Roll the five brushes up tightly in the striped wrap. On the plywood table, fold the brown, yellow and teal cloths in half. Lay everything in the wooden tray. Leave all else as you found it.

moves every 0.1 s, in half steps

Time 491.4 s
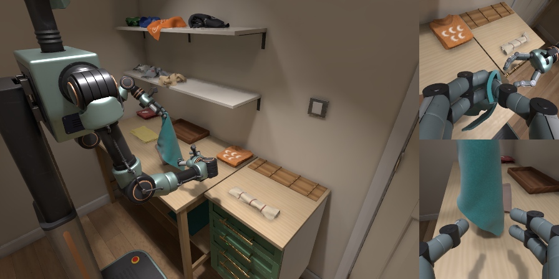C528 R468655494448530580582494556049t500466645i512533646m488532647e440618396 L440610525573568488505477403000t500507643i512492645m488493645e356618484

hold
hold
hold
hold
hold
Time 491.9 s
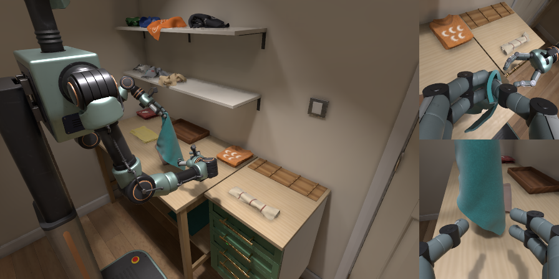C528 R468655494448530580582494556049t500466645i512533646m488532647e440618396 L440610525573568488505477403000t500507643i512492645m488493645e356618484

hold
hold
hold
hold
hold
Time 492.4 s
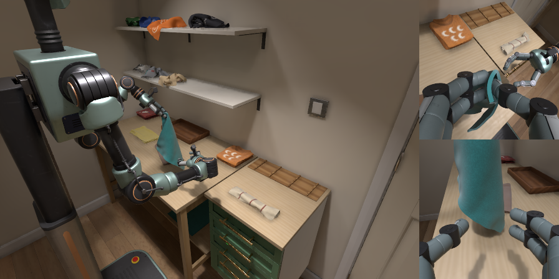C528 R468655494448530580582494556049t500466645i512533646m488532647e440618396 L440610525573568488505477403000t500507643i512492645m488493645e356618484

hold
hold
hold
hold
hold
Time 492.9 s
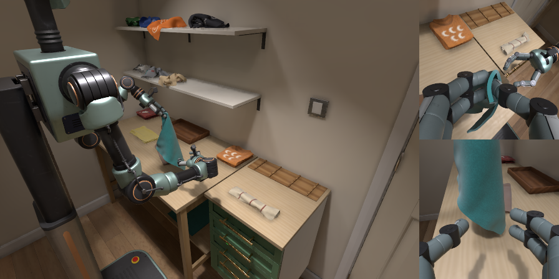C528 R468655494448530580582494556049t500466645i512533646m488532647e440618396 L440610525573568488505477403000t500507643i512492645m488493645e356618484

hold
hold
hold
hold
hold
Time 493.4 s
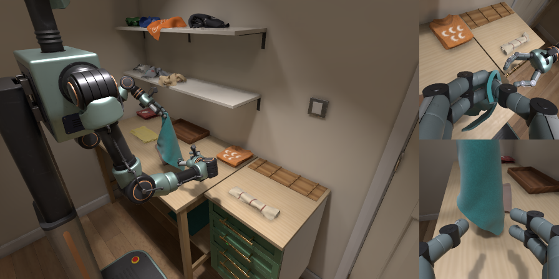C528 R468655494448530580582494556049t500466645i512533646m488532647e440618396 L440610525573568488505477403000t500507643i512492645m488493645e356618484

hold
hold
hold
hold
hold
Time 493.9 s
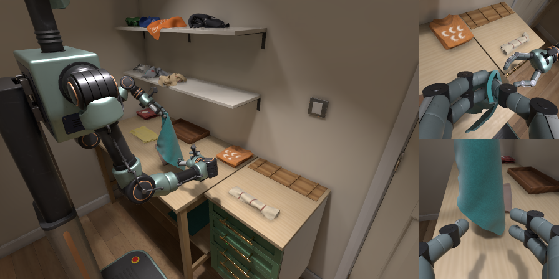C528 R468655494448530580582494556049t500466645i512533646m488532647e440618396 L440610525573568488505477403000t500507643i512492645m488493645e356618484

hold
hold
hold
hold
hold
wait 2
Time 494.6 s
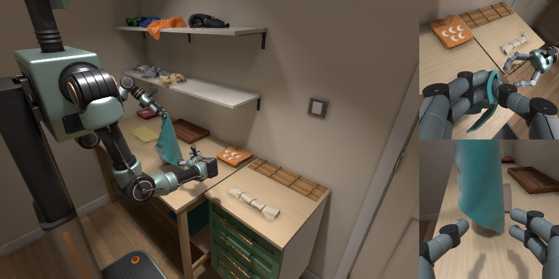C528 R468655494448530580582494556049t500466645i512533646m488532647e440618396 L440610525573568488505477403000t500507643i512492645m488493645e356618484

L499498499503504500500
L499498499507508499500
L497498497511510498500
L496498498516514497500
L496496498520518495500
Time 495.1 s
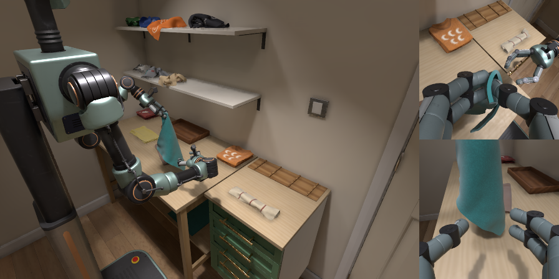C528 R468655494448530580582494556049t500466645i512533646m488532647e440618396 L440610525572568487497485401000t500507643i512492645m488493645e356618484

L496496498522520494500
L497498497523522496500
L497498497523524496500
L499498499523524496500
L497498500526524496500
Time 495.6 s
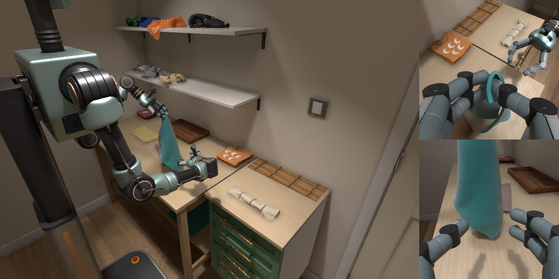C528 R468655494448530580582494556049t500466645i512533646m488532647e440618396 L440610524572568487476506403000t500507643i512492645m488493645e356619484

L496498498524522494500
L497498497523522496500
L497498497523524496500
L497498497523524496500
L496498498524522494500
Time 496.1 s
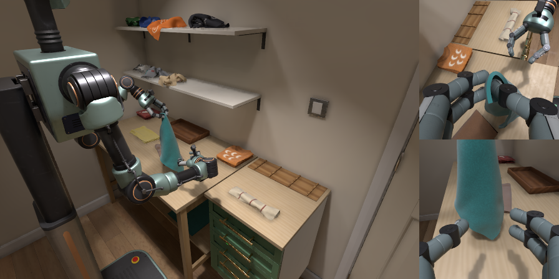C528 R468655494448530580582494556049t500466645i512533646m488532647e440618396 L439610524572568486459526413000t500507643i512492645m488493645e356619485

L497498500524522494500
L497498497523522496500
L497498497524524497500
L497498497526524496500
L497498500524522494500
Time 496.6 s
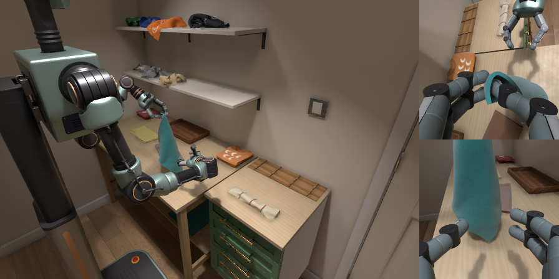C528 R468655494448530580582494556049t500466645i512533646m488532647e440618396 L439610524572568486443546432000t500507643i512492645m488493645e356619484

L496498498523522496500
L496498498523524496500
L499496499523524496500
L499498499523522496500
L497498497524522494500
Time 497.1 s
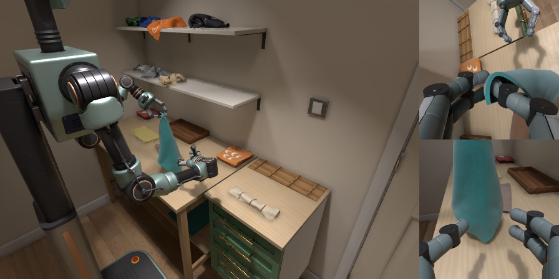C528 R467655494448530580582494556049t500466645i512533646m488532647e440618396 L439610524572568485433562458000t500507643i512493645m488493645e356619485

L496498498524522494500
L496498498523522496500
L496498498524522497500
L499498499523522496500
L499498499524524494500
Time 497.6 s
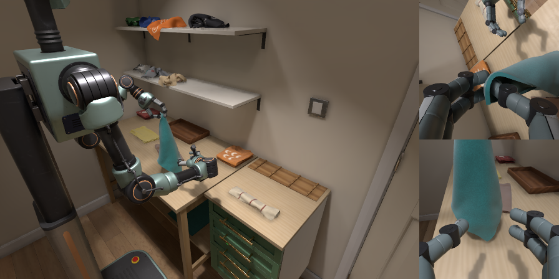C528 R467655494448530580582494556049t500466645i512533646m488532647e440618396 L439610524572568486430571491000t500507643i512493645m488493645e356619484

L497498497526524496500
L496498498523522496500
L497498497523522496500
L496498498524524494500
L497498497524524494500
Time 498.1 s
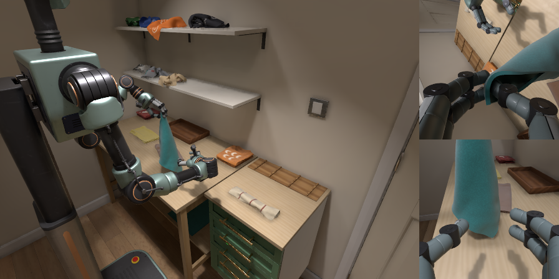C528 R468655494448530580582494556049t500466645i512533646m488532647e440618396 L438610523571568485435573523000t500507643i512493645m488493645e356619484

L496498498524522497500
L497498497523522496500
L497498497523522496500
L496498498521520497500
L497496500516516497500
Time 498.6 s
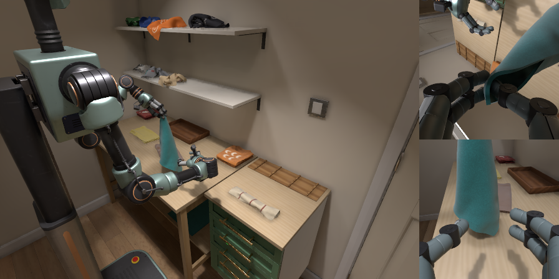C528 R468655494448530580582494556049t500466645i512533646m488532647e440618396 L438610523571569486445567551000t500507643i512493645m488494645e357618483

L499498499511512498500
L499498499509508498500
L499498499506504498500
L496498498503502500500
hold
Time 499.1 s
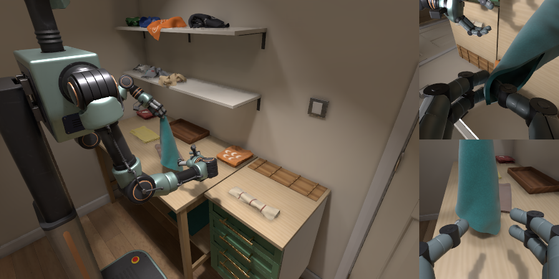C528 R468655494448530580582494556049t500466645i512533646m488532647e440618396 L438610523571569486450563559000t500507643i512493645m488494645e357618483

hold
hold
hold
hold
L499498499
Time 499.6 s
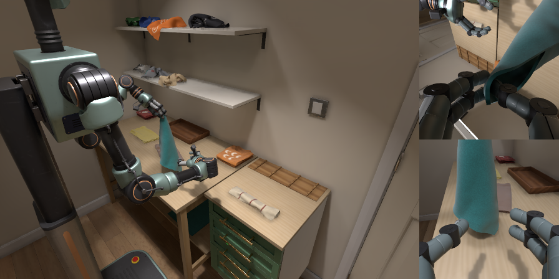C528 R468655494448530580582494556049t500466645i512533646m488532647e440618396 L438610523571569486450563559000t500507643i512493645m488494645e357618483

hold
hold
hold
hold
hold
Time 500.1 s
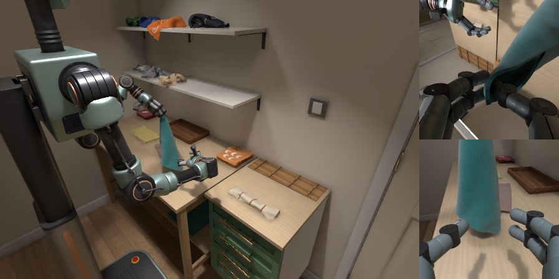C528 R468655494448530580582494556049t500466645i512533646m488532647e440618396 L438610523571569486450563559000t500507643i512493645m488494645e357618483

hold
hold
hold
hold
hold
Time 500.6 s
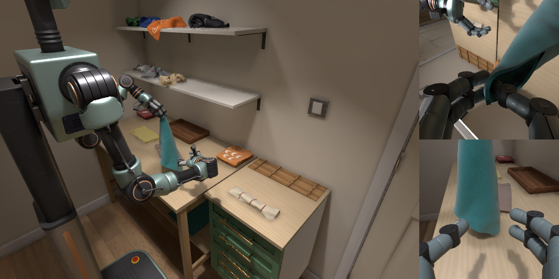C528 R468655494448530580582494556049t500466645i512533646m488532647e440618396 L438610523571569486450563559000t500507643i512493645m488494645e357618483

hold
hold
hold
hold
R496506501500502500500t500499500m500501500
R494514505t500497500i500502500m500503500
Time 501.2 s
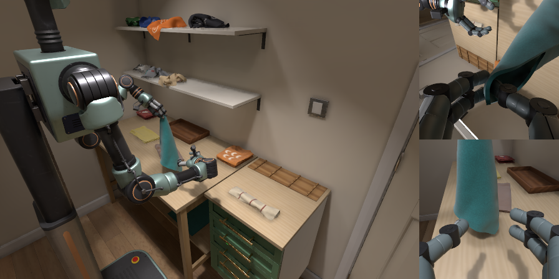C528 R467656494448530580583494556049t500466645i512533646m488533647e440618396 L438610523571569486450563559000t500507643i512493645m488494645e357618483

R489530512496506501500
R486542518494508500500t500497500i500504500m500504500
R485548519494510500500t500498500
R486548520494510500500t500497500i500504500m500503500
R486550518494508500500
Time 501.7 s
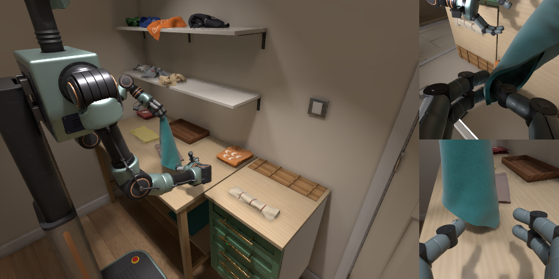C528 R464668499454534582587497550058t500462645i512537646m488537647e436619401 L438610523571569486450563559000t500507643i512493645m488494645e357618483

R485548519496508501500t500496500i500503500m500503500
R485550519493510501500m500503500
R486546518493510501500i500502500m500503500
R489534512496508498500
R494520508497504500500
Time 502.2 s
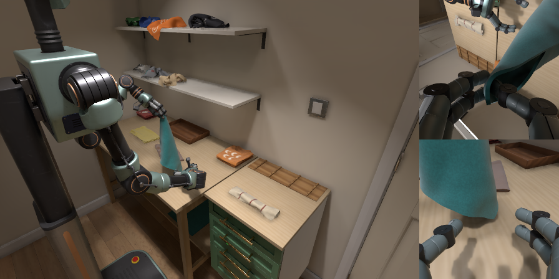C528 R461680504460537584590500543064t500459645i512540646m488540647e434619407 L438610523571569486450563559000t500507643i512493645m488494645e357618483

R497508503
hold
R499498499
hold
R497500500
R497504503500502500500
R494510508t500501500i500499500m500499500
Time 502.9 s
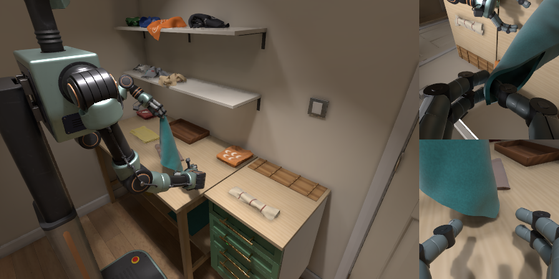C528 R461681505460538584590500543064t500459645i512540646m488540647e435619409 L438610523571569486450563559000t500507643i512493645m488494645e357618483

R491518514501504499500
R489524521i500500501
R487526525500504500500t500506500i500496500m500496500
R487522525t500503500i500497500m500497500
R486516526t500505500i500496500m500496500
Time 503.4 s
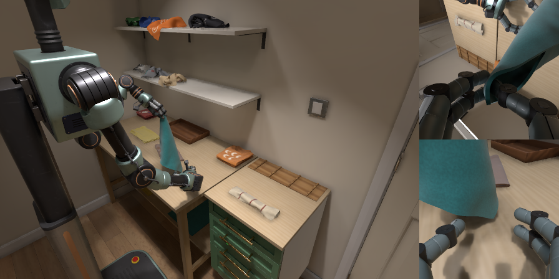C528 R458688511463537585592500540057t500463645i512537646m488538647e436617416 L438610523571569486450563559000t500507643i512493645m488494645e357618483

R486510529t500513498i500490499m500489499
R489508526t500502500i500499500m500499500
R492506524t500509499i500492499m500493499
R495502518t500499501i500498500m500499500
R497500511t500506499i500495499m500495499
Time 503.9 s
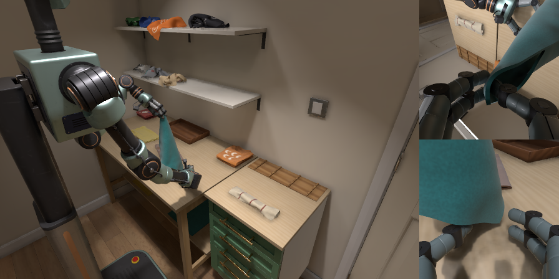C528 R456691518463537585592500540041t500472645i512530646m488530646e439615423 L438610523571569486450563559000t500507643i512493645m488494645e357618483

R495498507t500500501i500498501m500498501
R497496505t500505499i500497500m500497500
R500496506t500512497i500491499m500491499
R500496506t500503500i500496500m500495500
R498496504i500496501m500496501
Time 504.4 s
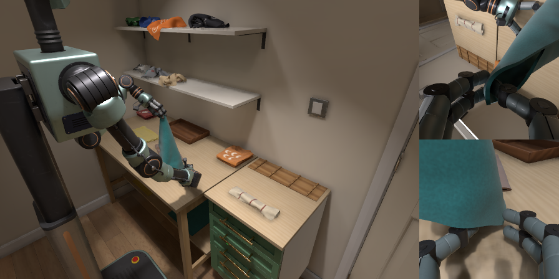C528 R456690520463537585592500540026t500480643i512523646m488523646e440614425 L438610523571569486450563559000t500507643i512493645m488494645e357618483

R497498503t500501501i500498500m500498500
R499498501t500512496i500491497m500491497
R500498503t500503501i500495500m500495500
Rt500500502
R500496500t500499503i500499502m500499502
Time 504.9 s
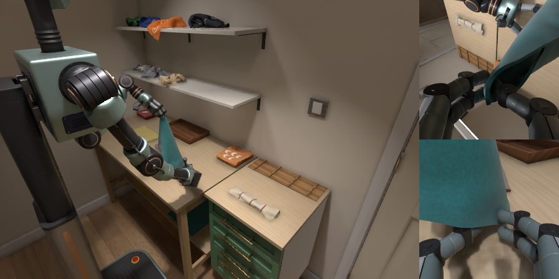C528 R456690521463537585592500540017t500484644i512518645m488518645e441613427 L438610523571569486450563559000t500507643i512493645m488494645e357618483

R500496500t500500501i500499501
Rt500511496i500492498m500492498
R499496501t500504500i500497500m500497500
Rt500504499i500497499m500497499
R500496500t500510496i500492497m500492497
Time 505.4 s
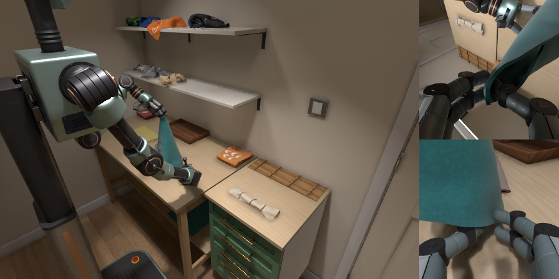C528 R456690521463537585592500540008t500488645i512513646m488514646e441613427 L438610523571569486450563559000t500507643i512493645m488494645e357618483

Rt500519490i500484493m500484493
Rt500519490i500484493m500484493
Rm500489496
Rt500511495i500488496m500494498
Rt500509496i500489496m500496499
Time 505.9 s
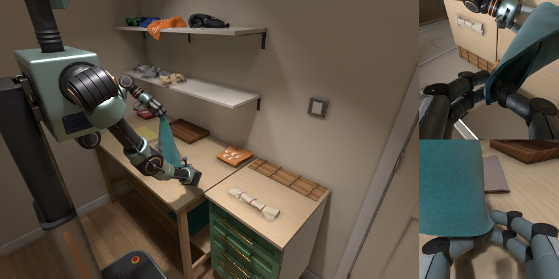C528 R456690521463537585592500540000t500497641i512509644m488503642e441613427 L438610523571569486450563559000t500507643i512493645m488494645e357618483

Rt500507497i500491497m500497499
Rt500505498i500492497m500498500
Rt500503499i500494498m500499500
Rt500500501i500496499m500501501
R499496499
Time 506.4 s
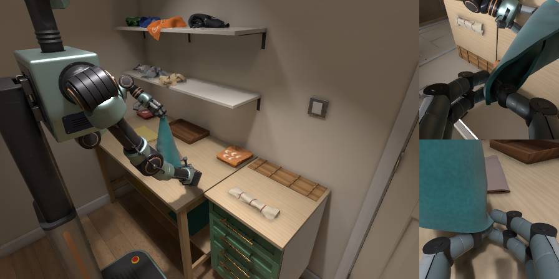C528 R456690521463537585592500540000t500496642i512509645m488504644e441613427 L438610523571569486450563559000t500507643i512493645m488494645e357618483

Rt500508496i500489496m500495498
Rt500517490i500482492m500487494
Rt500519489i500481491m500486493
hold
hold
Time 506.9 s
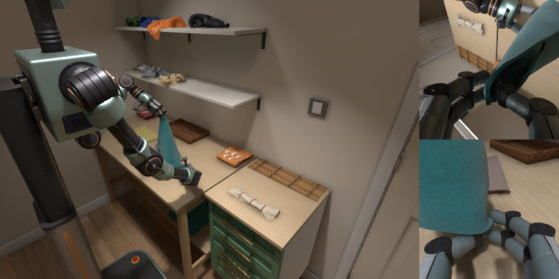C528 R456690521463537585592500540000t500498642i512508645m488502643e441613427 L438610523571569486450563559000t500507643i512493645m488494645e357618483

hold
hold
hold
hold
R499498499
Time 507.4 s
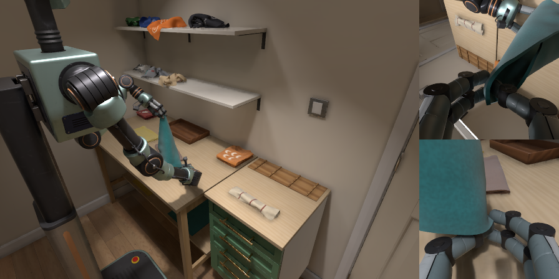C528 R456690521463537585592500540000t500498642i512508645m488502643e441613427 L438610523571569486450563559000t500507643i512493645m488494645e357618483

hold
hold
hold
hold
hold
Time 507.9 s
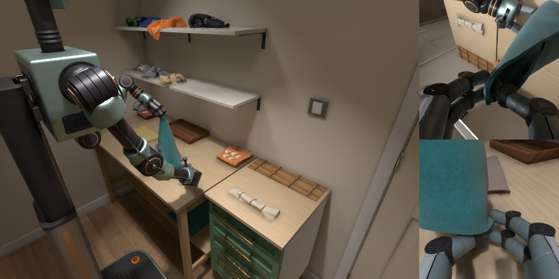C528 R456690521463537585592500540000t500498642i512508645m488502643e441613427 L438610523571569486450563559000t500507643i512493645m488494645e357618483

hold
hold
hold
hold
hold
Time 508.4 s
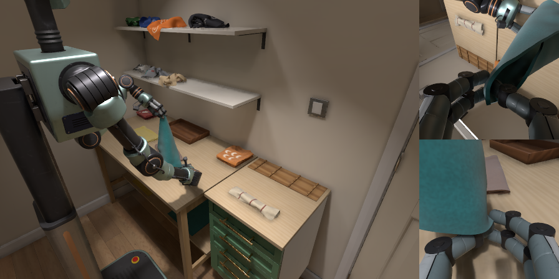C528 R456690521463537585592500540000t500498642i512508645m488502643e441613427 L438610523571569486450563559000t500507643i512493645m488494645e357618483

hold
hold
hold
R502496493499500499500 L499500499500498500500
R506494486497500497500 L496502498496496501500
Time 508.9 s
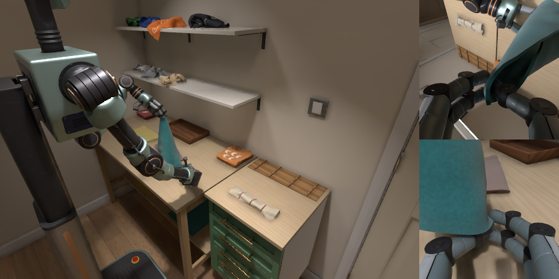C528 R456690521463538585592500540000t500498642i512508645m488502643e440614426 L438610523571569486449563559000t500507643i512493645m488494645e357618483

R516492475495498494500 L495506497493490504500
R523488466495496491500 L493510498490486506500
R526486460495496491500 L495512497487486506500
R526488460493496493500 L493514498487486506500
R525488462493496493500 L493512498487484506500
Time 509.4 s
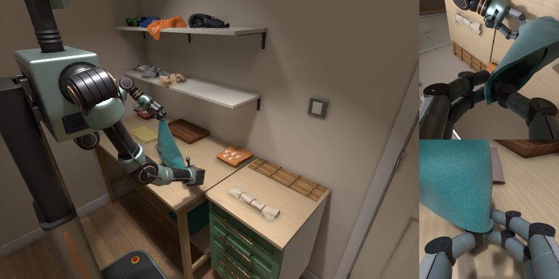C528 R462688513464544582591496542000t500498642i512508645m488502643e438617417 L437613523569571487441566547000t500507643i512493645m488494645e356618481

R526488460494496490500 L493512501487484506500
R526486463495496491500 L493512498488486505500
R525488465495498491500 L493512498488486505500t500480488
R517490474495498494500 L496508498491490505500
R510494481 L494504500496492504500
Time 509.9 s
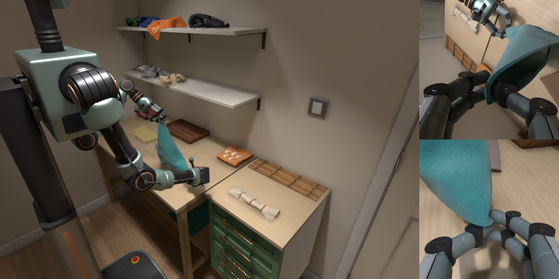C528 R469685504465552578589491545000t500498642i512508645m488502643e438618409 L436616523567573488432567531000t500507643i512493645m488494645e355619480

R505496493 L497500500499496501500
hold
hold
hold
hold
